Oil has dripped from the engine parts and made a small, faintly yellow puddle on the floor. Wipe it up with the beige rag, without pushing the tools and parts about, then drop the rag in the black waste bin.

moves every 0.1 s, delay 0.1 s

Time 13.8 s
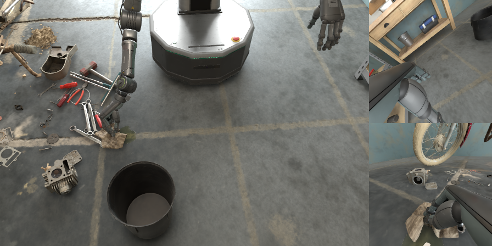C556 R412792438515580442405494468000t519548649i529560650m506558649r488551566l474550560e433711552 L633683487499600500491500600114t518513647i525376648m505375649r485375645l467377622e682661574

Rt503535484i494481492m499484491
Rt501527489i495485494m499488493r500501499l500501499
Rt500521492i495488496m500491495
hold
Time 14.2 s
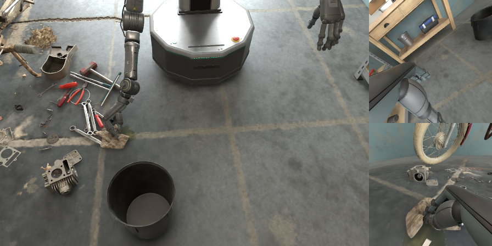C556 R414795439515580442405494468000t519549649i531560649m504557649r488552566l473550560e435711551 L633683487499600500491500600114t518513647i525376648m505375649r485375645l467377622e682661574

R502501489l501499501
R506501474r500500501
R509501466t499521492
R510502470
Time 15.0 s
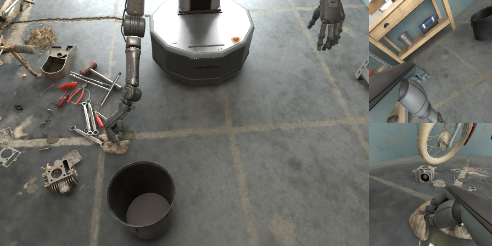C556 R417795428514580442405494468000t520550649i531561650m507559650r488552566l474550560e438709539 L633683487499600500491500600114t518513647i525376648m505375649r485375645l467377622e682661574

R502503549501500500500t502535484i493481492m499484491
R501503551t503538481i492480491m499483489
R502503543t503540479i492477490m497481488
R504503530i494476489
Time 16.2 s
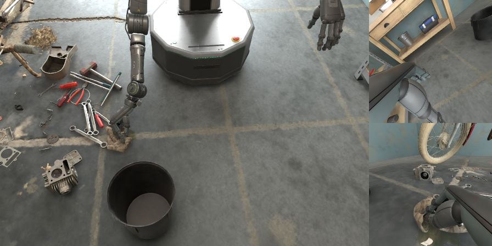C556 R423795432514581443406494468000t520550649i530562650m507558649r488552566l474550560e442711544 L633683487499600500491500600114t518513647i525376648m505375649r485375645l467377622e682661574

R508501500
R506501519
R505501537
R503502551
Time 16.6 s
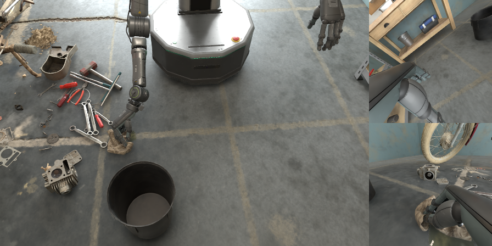C556 R426795428514581443406494468000t520550649i530562650m507558649r488552566l474550560e444710540 L633683487499600500491500600114t518513647i525376648m505375649r485375645l467377622e682661574

R502502554500498500500
R502503550500497500500
R503503535500495500500
R505503518500495500500
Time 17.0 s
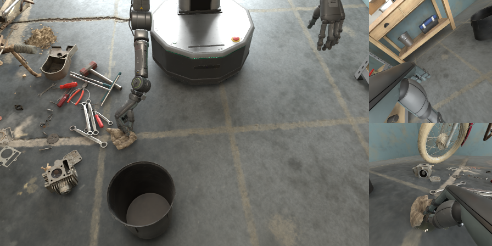C556 R428795445515581443406494466000t520550649i530562650m507558649r488552566l474550560e444713558 L633683487499600500491500600114t518513647i525376648m505375649r485375645l467377622e682661574

R507504497500494499500
R510503479500494499500
R513503463500494499500
R515503451500494499500
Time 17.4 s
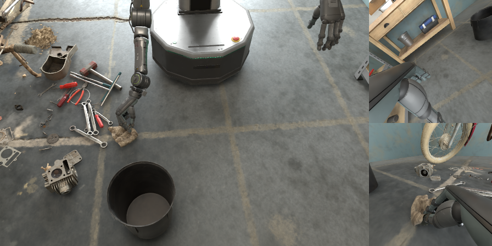C556 R429795447519581444408494460000t520550649i530562650m507558649r488552566l474550560e444713562 L633683487499600500491500600114t518513647i525376648m505375649r485375645l467377622e682661574

R513502453500494500500
R513501460500494499500 L499499500
R511500477500494500500
R510500494500495499500
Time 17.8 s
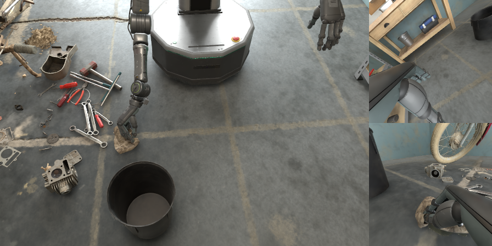C556 R434795432523581446412494454000t520550649i530562650m507557649r488552566l474550560e444712546 L633683487499600500491500600114t518513647i525376648m505375649r485375645l467377622e682661574

R507500515499494500500
R506501532499494499500
R504501544499494500500
R504502549500494500500
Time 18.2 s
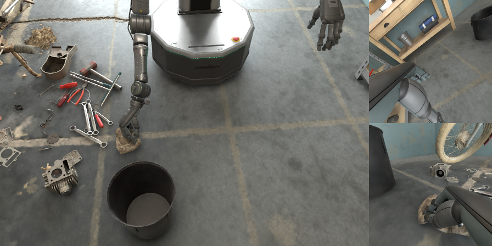C556 R437795433526581447415494448000t520550649i530562650m507558649r488552566l474550560e444712549 L633683487499600500491500600114t518513647i525376648m505375649r485375645l467377622e682661574

R505502544500495500500 L500499501
R507503535500495499500
R508503520500496499500
R509503506
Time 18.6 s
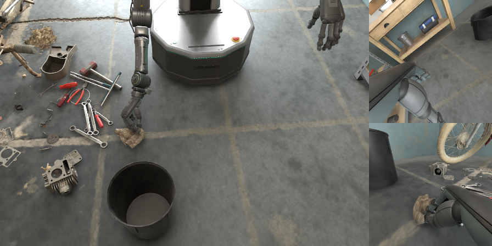C556 R439795447529581449418494443000t520550649i530562650m507558649r488552566l474550560e444713564 L633683487499600500491500600114t518513647i525376648m505375649r485375645l467377622e682661574

R511503494
R513503486
R512503485
L499499500
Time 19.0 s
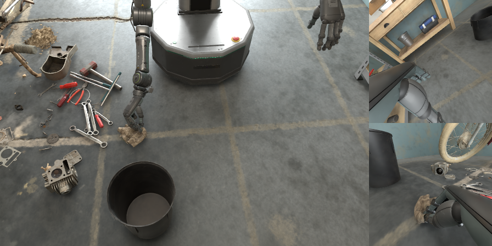C556 R442795447531581450420494441000t520550649i530562650m507558649r488552566l474550560e446714564 L633683487499600500491500600114t518513647i525376648m505375649r485375645l467377622e682661574

hold
hold
hold
hold
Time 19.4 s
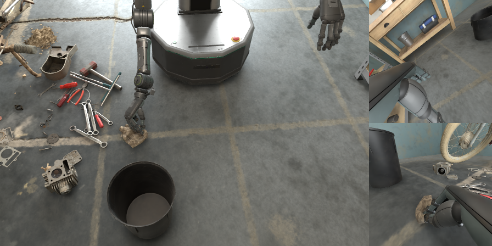C556 R444795445531581450420494441000t520550649i530562650m507558649r488552566l474550560e447714562 L633683487499600500491500600114t518513647i525376648m505375649r485375645l467377622e682661574

R493486500500501500500
R486471501500503500500 L500498500
R478453500500505500500t502537481i493478490m498483490
R475446501500506499500t502538481
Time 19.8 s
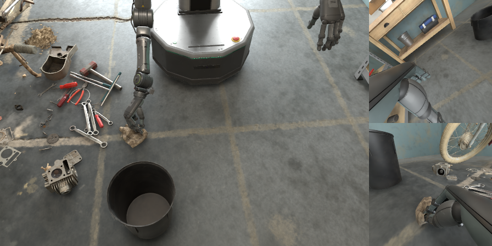C556 R442792445530581450419494442000t520550649i530562650m507558649r488552566l474550560e446714564 L633683487499600500491500600114t518513647i525376648m505375649r485375645l467377622e682661574

R472444500500507499500t503540479i492476489m498482489
R469446500500507499500
R462453499499507500500
R453462500499508500500
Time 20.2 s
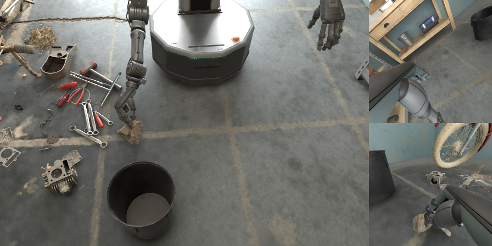C556 R433773445527581448414495449000t521550649i531562650m507557649r488552566l474550560e439713570 L633683487499600500491500600114t518513647i525376648m505375649r485375645l467377622e682661574

R445477500500508500500
R440488499500508500500
R438497498500507500500t501533484i492480491m498485491
R438500499500507500500t499526489i493484494m499489494r500500498l500501499
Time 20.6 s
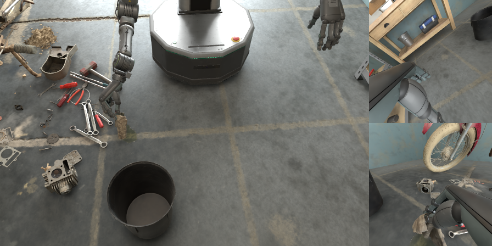C556 R412763444521581445410495458000t521550649i531562650m507557649r488552566l474550560e421708570 L633683487499600500491500600114t518513647i525376648m505375649r485375645l467377622e682660574

R445501499500506500500t499522491i495485494m499491495r500500499
R455501500500505500500
R473501500t499526489i495483493m497489493l501499501
R487500500t498522492i495487495m499492495
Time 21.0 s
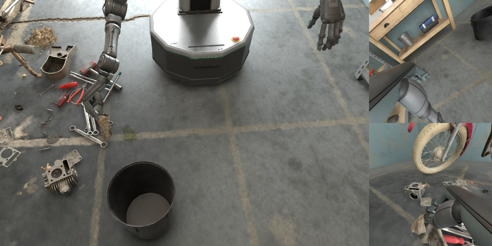C556 R395764444518581444407495463000t522549649i531562650m508556649r488552565l473551559e411704568 L633683487499600500491500600114t518513647i525376648m505375649r485375645l467377622e682660574

Rm500493496
hold
hold
hold
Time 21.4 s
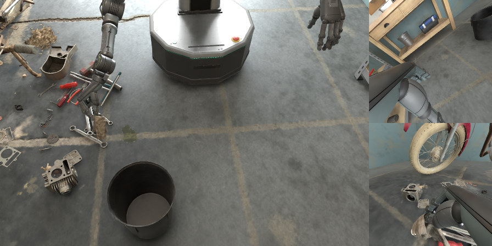C556 R392764444517581444407495464000t522550649i531562650m507557649r488552566l474550560e409703567 L633683487499600500491500600114t518513647i525376648m505375649r485375645l467377622e682661574

hold
Rr500500501
hold
hold
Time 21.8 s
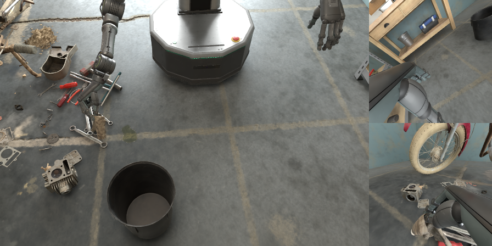C556 R392764444517581444407495464000t521550649i531562650m507556649r488552566l474550560e410703567 L633683487499600500491500600114t518513647i525376648m505375649r485375645l467377622e682661574

hold
hold
hold
hold
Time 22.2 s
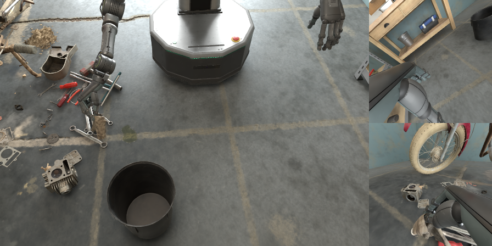C556 R392764444517581444407495464000t521550649i531562650m507556649r488552567l474550560e410703567 L633683487499600500491500600114t518513647i525376648m505375649r485375645l467377622e682661574

hold
hold
hold
hold
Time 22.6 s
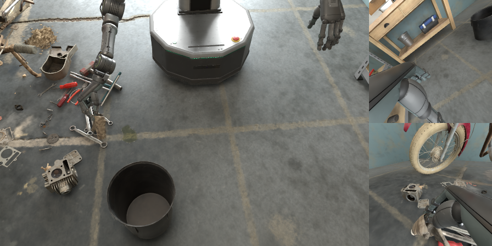C556 R392764444517581444407495464000t521550649i531562650m507556649r488552567l474550560e410703567 L633683487499600500491500600114t518513647i525376648m505375649r485375645l467377622e682661574

hold
hold
R511513498505501501500
R522528496511502502500
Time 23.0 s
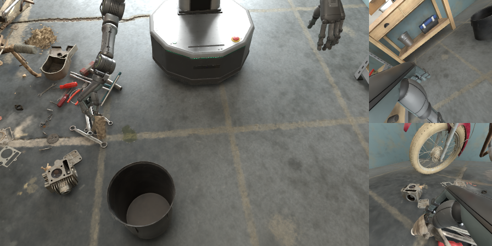C556 R392764444517581444407495464000t521550649i531562650m507556649r488552567l474550560e410703567 L633683487499600500491500600114t518513647i525376648m505375649r485375645l467377622e682661574

R534543493517503503500t499522491i494485494m500491495
R538549493520503503500t499521492i494486495m500492496
R541552492521503503500t499524490i494484494m499490495
R541552492521503503500t499528488i494482493m498489494
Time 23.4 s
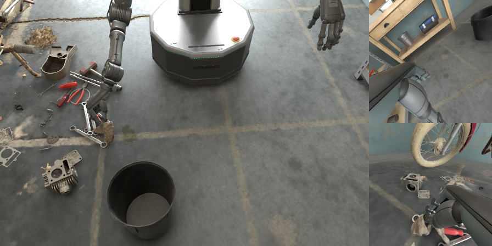C556 R403779442513591460406499467000t522549649i530563651m508557649r488552567l474550560e425708554 L633683487499600500491500600114t518513647i525376648m505375649r485375645l467377622e682661574

R537547493519503503500t500532485i494480492m498487492
R531539491516503503500t500536483i492479491m498486491
R526524478511502502500t500539480i490479491m497484490
R523511463t501541479m498484490
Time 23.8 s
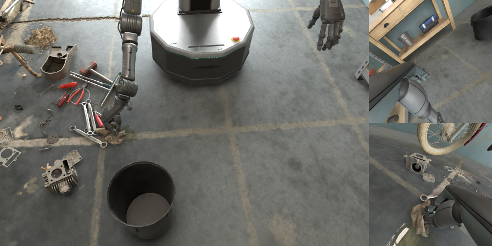C556 R414794441509597478405502470000t523549649i534560650m507556649r488552567l474550560e435709541 L633683487499600500491500600114t518513647i525376648m505375649r485375645l467377622e682660574

R520502459
R517502466i491477490 L499500500
R511502485
R505502502
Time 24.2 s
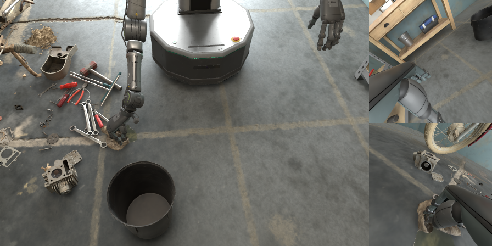C556 R420796429508598483404503471000t521550649i530562650m507555648r488552567l474550560e442704523 L633683487499600500491500600114t518513647i525376648m505375649r485375645l467377622e682661574

R498502524
R494502541
R489503555
R487502560
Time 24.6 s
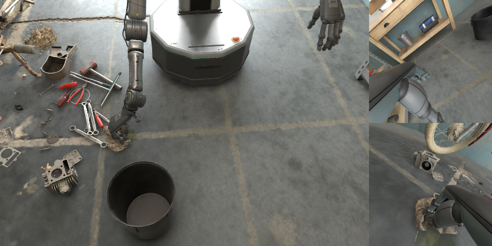C556 R421796433508598483404503471000t522550649i531561650m507555648r488552567l474550560e442706529 L633683487499600500491500600114t518513647i525376648m505375649r485375645l467377622e682661574

R487502558
R489502551
R495502534 L500498501
R500502517
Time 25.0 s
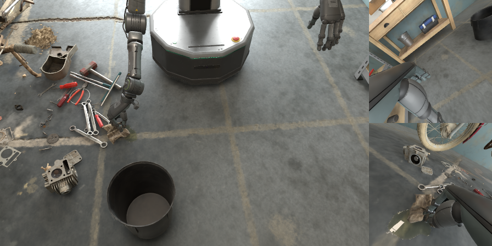C556 R417796452508598483404503471000t522550649i531561650m507555648r488552567l474550560e438711549 L633683487499600500491500600114t518513647i525376648m505375649r485375645l467377622e682661574

R507502494
R512502477
R519502458
R523502447 L499499500
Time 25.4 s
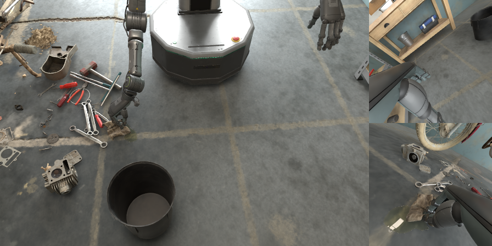C556 R419796453508598483404503471000t522550649i531561650m507555648r488552567l474550560e439711550 L633683487499600500491500600114t518513647i525376648m505375649r485375645l467377622e682661574

R524502443
R522501447 L499499500
R518501459
R514501475
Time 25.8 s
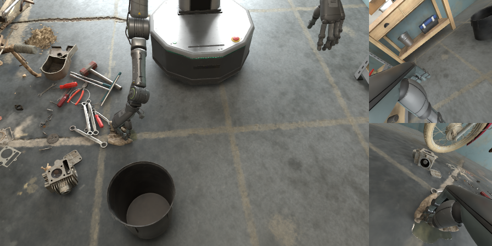C556 R427796433508598483404503471000t522550649i531561650m507555648r488552567l474550560e446706526 L633683487499600500491500600114t518513647i525376648m505375649r485375645l467377622e682661574

R507501497
R502502516
R495502537
R490502552
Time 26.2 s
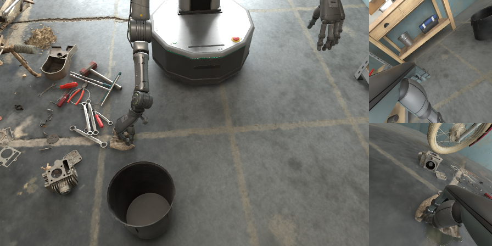C556 R430796430508598483404503471000t522550649i531561650m507555648r488552567l474550560e447706525 L633683487499600500491500600114t518513647i525376648m505375649r485375645l467377622e682661574

R486502561
R486502561
R489502554
R493502542
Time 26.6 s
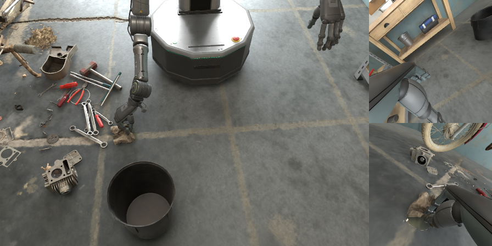C556 R426796448508598483404503471000t522550649i531561650m507555648r488552567l474550560e445711545 L633683487499600500491500600114t518513647i525376648m505375649r485375645l467377622e682661574

R499502523
R504502504
R511502481
R517502464
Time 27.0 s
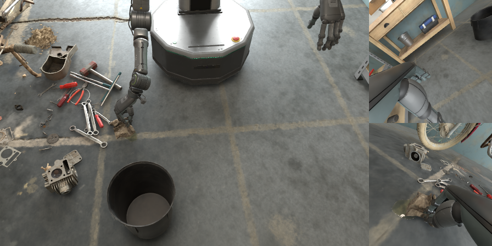C556 R425796457508598483404502471000t522550649i531561650m507555648r488552567l474550560e445713554 L633683487499600500491500600114t518513647i525376648m505375649r485375645l467377622e682661574

R523502449
R525502444
R524502446
R521501454
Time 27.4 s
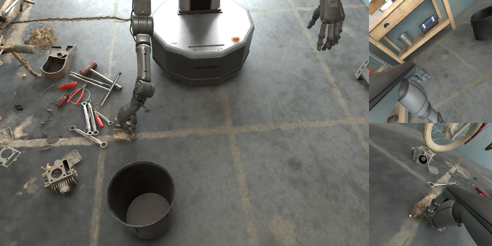C556 R431796443508598483404503471000t522550649i531561650m507555648r488552567l474550560e448711540 L633683487499600500491500600114t518513647i525376648m505375649r485375645l467377622e682661574

R516502471
R511502488
R504502509
R500502526
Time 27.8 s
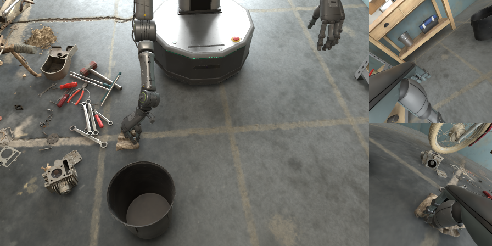C556 R437796431508598483404503471000t522550649i531561650m507555648r488552567l474550560e452707526 L633683487499600500491500600114t518513647i525376648m505375649r485375645l467377622e682661574

R495502541
R492502549
R491502549
R493502545
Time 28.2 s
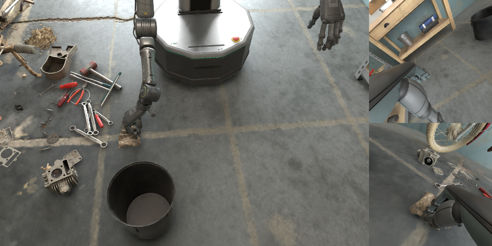C556 R437796441508598483404503471000t522550649i531561650m507555648r488552567l474550560e452710538 L633683487499600500491500600114t518513647i525376648m505375649r485375645l467377622e682661574

R496502534 L500499500
R500502523
R505502507
R510502493
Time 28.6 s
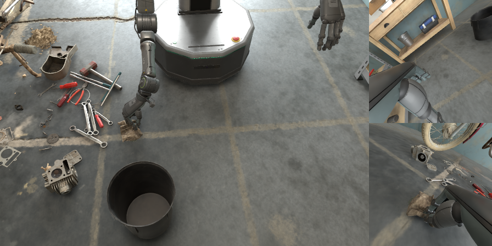C556 R436796453508598483404503471000t522550649i531561650m507555648r488552567l474550560e452713551 L633683487499600500491500600114t518513647i525376648m505375649r485375645l467377622e682661574

R515502478
R518502468
R513502473
R507502485 L499499501
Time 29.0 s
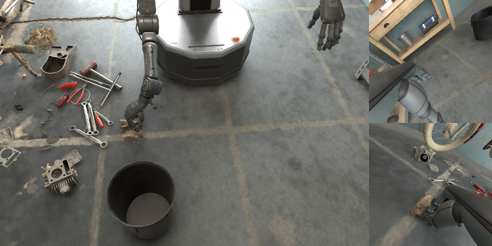C556 R440796448508598483404503471000t522550649i531561650m507555648r488552567l474550560e454712546 L633683487499600500491500600114t518513647i525376648m505375649r485375645l467377622e682661574

hold
hold
hold
R499502492
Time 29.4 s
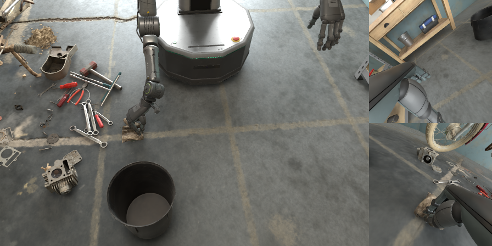C556 R442796445508598483404503471000t522550649i531561650m507555648r488552567l474550560e455711541 L633683487499600500491500600114t518513647i525376648m505375649r485375645l467377622e682661574

R497502484
R494501476
R491501473
R486502474
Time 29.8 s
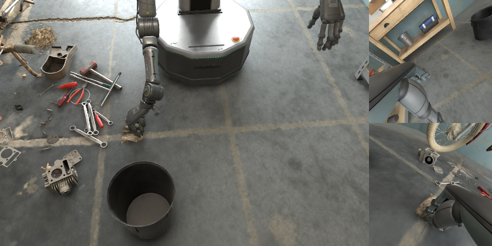C556 R441796439508598483404503471000t522550649i531561650m507555648r488552567l474550560e454709534 L633683487499600500491500600114t518513647i525376648m505375649r485375645l467377622e682661574

R482501476
R476501482
R472501488
R470502495
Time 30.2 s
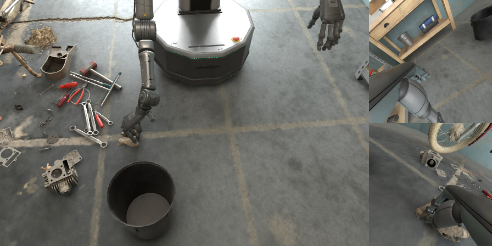C556 R435796431508598483404503471000t522549649i531561650m507555648r488552567l474550560e450706526 L633683487499600500491500600114t518513647i525376648m505375649r485375645l467377622e682661574

R468502501
R470502509
R472502517 L500499500
R478502524
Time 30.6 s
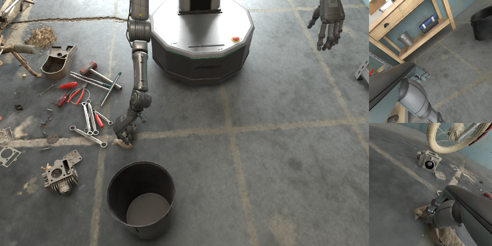C556 R427796431508598483404503471000t522549649i531561650m507555648r488552567l474550560e445706526 L633683487499600500491500600114t518513647i525376648m505375649r485375645l467377622e682661574

R483502528
R487502531
R491502532
R491502533
